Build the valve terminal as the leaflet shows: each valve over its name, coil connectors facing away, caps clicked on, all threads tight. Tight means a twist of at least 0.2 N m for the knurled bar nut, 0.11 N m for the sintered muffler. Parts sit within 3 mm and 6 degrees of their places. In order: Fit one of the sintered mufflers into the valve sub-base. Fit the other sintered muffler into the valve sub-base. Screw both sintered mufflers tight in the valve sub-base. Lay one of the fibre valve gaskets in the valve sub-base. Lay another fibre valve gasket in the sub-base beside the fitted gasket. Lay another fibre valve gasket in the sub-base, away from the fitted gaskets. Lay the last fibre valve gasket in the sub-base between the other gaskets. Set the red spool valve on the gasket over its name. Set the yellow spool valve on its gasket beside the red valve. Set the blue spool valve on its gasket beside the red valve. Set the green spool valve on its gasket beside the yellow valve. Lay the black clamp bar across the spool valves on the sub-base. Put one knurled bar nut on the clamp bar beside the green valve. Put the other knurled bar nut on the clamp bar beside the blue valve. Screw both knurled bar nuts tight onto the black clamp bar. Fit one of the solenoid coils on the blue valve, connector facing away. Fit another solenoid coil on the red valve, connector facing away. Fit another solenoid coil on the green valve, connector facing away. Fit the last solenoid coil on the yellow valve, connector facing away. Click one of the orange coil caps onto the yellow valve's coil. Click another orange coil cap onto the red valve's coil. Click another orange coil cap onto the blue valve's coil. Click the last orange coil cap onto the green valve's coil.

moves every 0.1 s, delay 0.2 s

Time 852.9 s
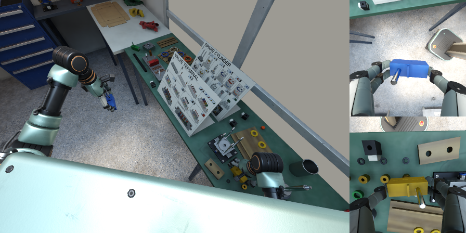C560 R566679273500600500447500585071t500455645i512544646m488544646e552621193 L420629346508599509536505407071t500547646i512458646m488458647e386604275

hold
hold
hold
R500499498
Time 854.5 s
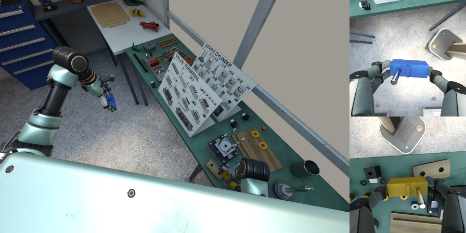C560 R559679270501600500450500587071t500455645i512544646m488544646e542619192 L420629346508599509536505407071t500547646i512458646m488458647e386604275

R501499499 B505506500
B505506500
B505506500
B505507500
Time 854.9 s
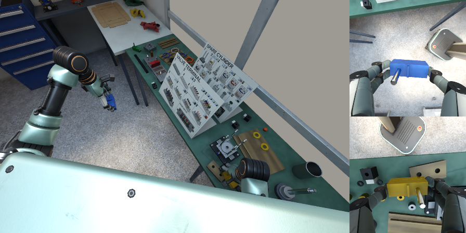C560 R559679270501600500450500587071t500455645i512544646m488544646e543619192 L420629346509599509536505407071t500547646i512458646m488458647e386604275

B505508500
B506508500
B506508500
B507508500
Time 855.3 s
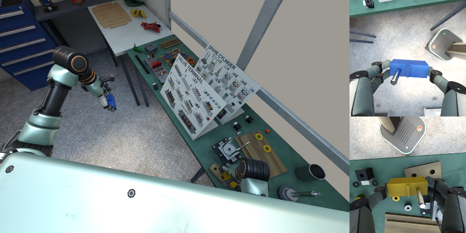C560 R559679270501600500450500587071t500455645i512544646m488544646e543619192 L420629346509599509536505407071t500547646i512458646m488458647e386604275

B506508500
B507509500
B507509500
B507509500
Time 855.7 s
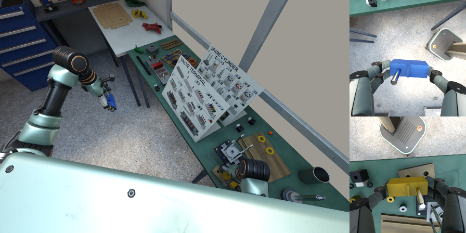C560 R559679269501600500450500587071t500455645i512544646m488544646e543619192 L420629346509599508536505407071t500547646i512458646m488458647e386604275

B506508500
B506508500
B506508500
B506508500
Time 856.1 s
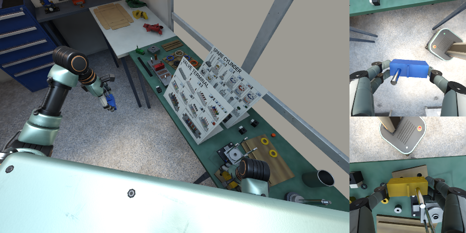C560 R559679269501600500450500587071t500455645i512544646m488544646e543619191 L420629346509599508536505407071t500547646i512458646m488458647e386604275

B506508500
B506507500
B505507500
B504506500
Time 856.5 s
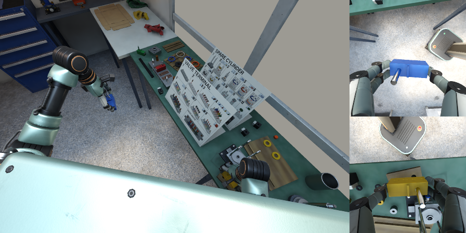C560 R559679270501600500450500587071t500455645i512544646m488544646e543619192 L420629346509599509536505407071t500547646i512458646m488458647e386604275

B504506500
B504505500
B504504500
B503503500
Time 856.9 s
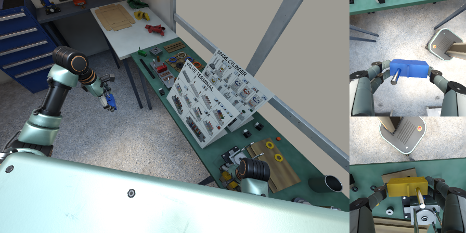C560 R559679269501600500450500587071t500455645i512544646m488544646e543619191 L420629346509599509536505407071t500547646i512458646m488458647e386604275

B502503500
B501503500
hold
B501501500
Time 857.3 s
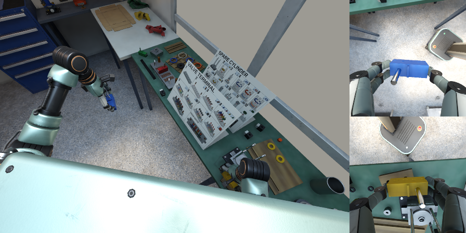C560 R559679269501600500450500587071t500455645i512544646m488544646e543619191 L420629346509599508536505407071t500547646i512458646m488458647e386604275

hold
hold
hold
hold
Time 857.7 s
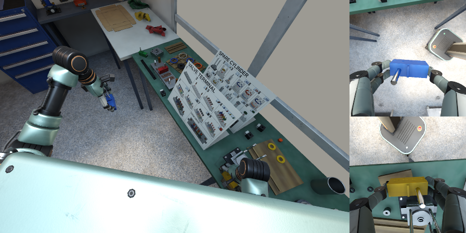C560 R559679270501600500450500587071t500455645i512544646m488544646e543619191 L420629346509599509536505407071t500547646i512458646m488458647e387604275

hold
hold
hold
hold
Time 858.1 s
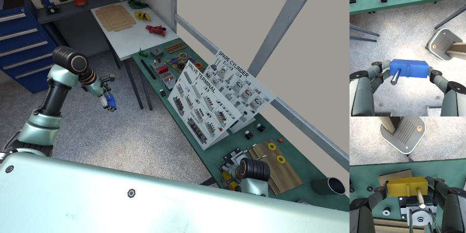C560 R559679269501600500450500587071t500455645i512544646m488544646e543619191 L420629346509599509536505407071t500547646i512458646m488458647e387604275

hold
hold
hold
hold
hold
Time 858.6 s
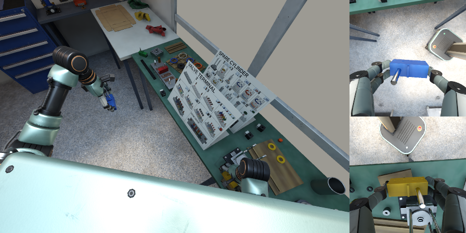C560 R559679270501600500450500587071t500455645i512544646m488544646e543619191 L420629346509599509536505407071t500547646i512458646m488458647e387604275

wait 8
B497504500
B488514500
B479525500
B474531500
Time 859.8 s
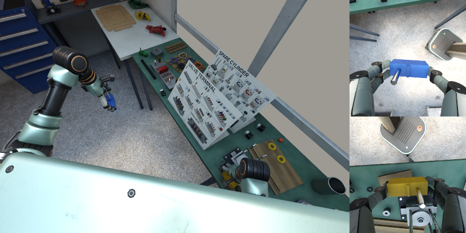C560 R558679269500600500450500587071t500455645i512544646m488544646e541619190 L419629346508599508536505407071t500547646i512458646m488458647e384604273

B476528501
B485517501
hold
hold
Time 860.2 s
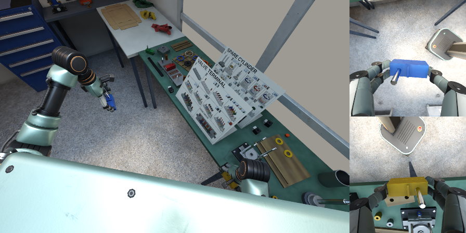C559 R561678270502600501450500587071t500455645i512544646m488544646e547620193 L421629347509599509536505407071t500547646i512458646m488458647e390604277

hold
hold
hold
hold
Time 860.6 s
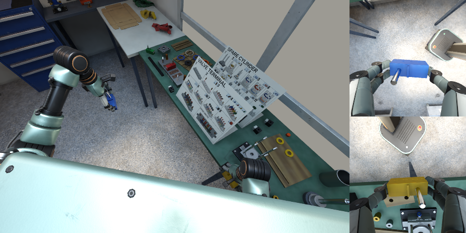C560 R558679269500600500450500587071t500455645i512544646m488544646e541619190 L419629346508599508536505407071t500547646i512458646m488458647e384604274

hold
hold
hold
hold
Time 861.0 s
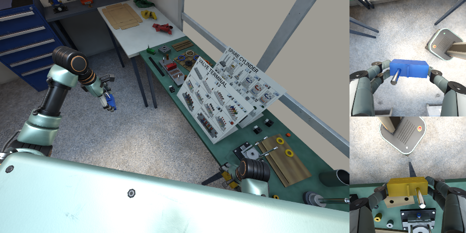C560 R560679270501600500450500587071t500455645i512544646m488544646e544620192 L420629346509599509536505407071t500547646i512458646m488458647e388604276

R501499499 L501498499 B501501500
B505505500
B511511500
L498500500 B517517500
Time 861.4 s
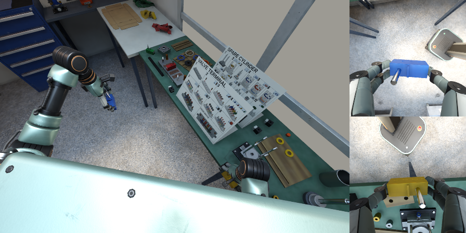C560 R559679270500600500450500587071t500455645i512544646m488544646e542619192 L420628346508599509536505407071t500547646i512458646m488458647e386604275

B522522500
B527527500
B532532500
B535536500
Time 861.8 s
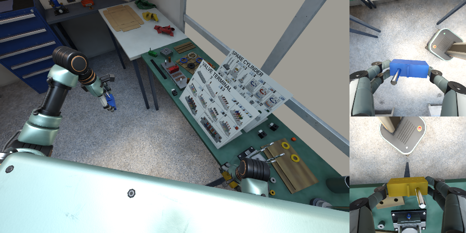C560 R559679270500600500450500587071t500455645i512544646m488544646e543619192 L420629346508599509536505407071t500547646i512458646m488458647e386604276

B539539500
B543542499
B546546499
B547548500
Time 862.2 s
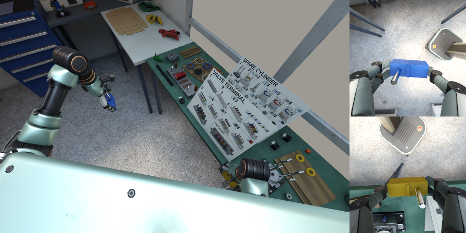C560 R559679270500600501450500587071t500455645i512544646m488544646e543620192 L420629347508599509536505407071t500547646i512458646m488458647e386604276

B549549500
B552552500
B550551499
B549550499
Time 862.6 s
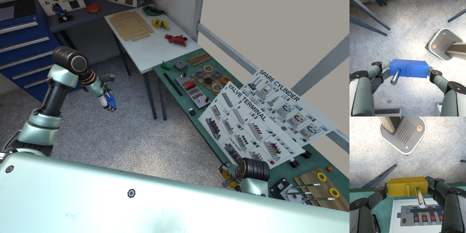C560 R559679270501600500450500587071t500455645i512544646m488544646e543619192 L420629346509599509536505407071t500547646i512458646m488458647e386604275

B549548500
B548548500
B545545500
B542542500
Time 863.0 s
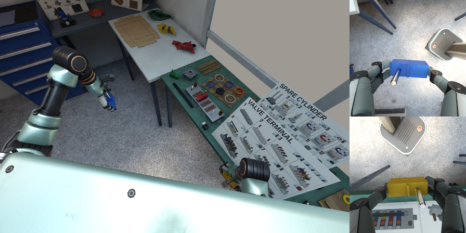C560 R559679269501600500450500587071t500455645i512544646m488544646e543619191 L420629346509599509536505407071t500547646i512458646m488458647e387604275

B540540500
B536536499
B531531499
B526525500
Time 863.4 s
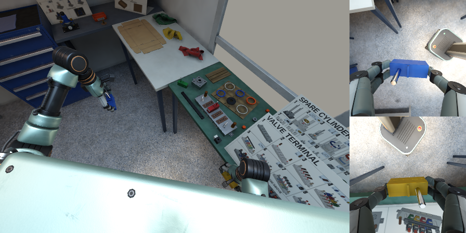C560 R559679269501600500450500587071t500455645i512544646m488544646e543619191 L420629346509599508536505407071t500547646i512458646m488458647e387604274

B521521500
B516516500
B510510500
B505505500
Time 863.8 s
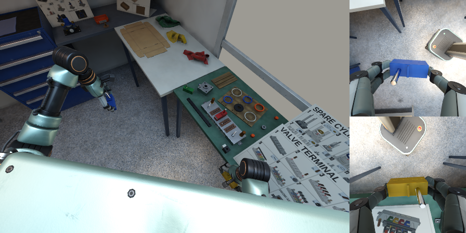C560 R559679269501600500450500587071t500455645i512544646m488544646e544619190 L420629346509599508536505407071t500547646i512458646m488458647e387604274

hold
hold
hold
hold
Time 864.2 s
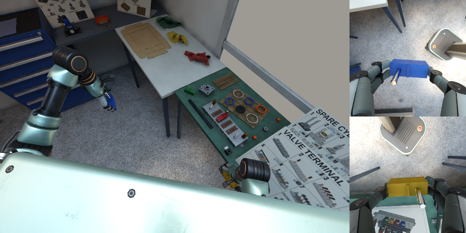C560 R559679269501600500450500587071t500455645i512544646m488544646e543619191 L420629346509599508536505407071t500547646i512458646m488458647e386604275

hold
hold
hold
hold
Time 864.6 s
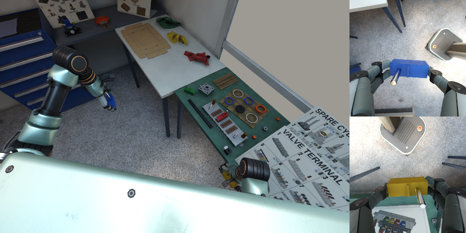C560 R559679269501600500450500587071t500455645i512544646m488544646e543619191 L420629346509599508536505407071t500547646i512458646m488458647e387604275

hold
R503492512500508500500
R505486529500517500500
R506483545501527500500
